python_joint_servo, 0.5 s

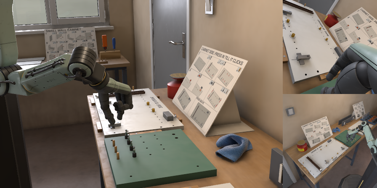R joints -5 -8 118 42 -99 -70, 381 171 78, 0 9 -100, 7 99 9, 8, tips 20 37 149, 21 75 150, 8 53 90, -13 48 80. Torso joints 733. Base. Camera 1021 -616 457, -54 79 -28, 83 55 -4
arm.servo_j([-0.084, -0.147, 2.058, 0.738, -1.725, -1.226])
arm.gripper.move(0.008)
arm.move_thumb(0.020, 0.037, 0.149)
arm.move_index(0.021, 0.075, 0.150)
arm.move_middle(0.008, 0.053, 0.090)
arm.move_ring(-0.013, 0.048, 0.080)
torso.move(0.733)
base.move(0.000, 0.000, 0.000)

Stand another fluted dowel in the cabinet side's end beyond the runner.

arm.servo_j([0.067, -0.084, 1.972, 0.748, -1.810, -1.352])
arm.move_ring(-0.013, 0.049, 0.079)
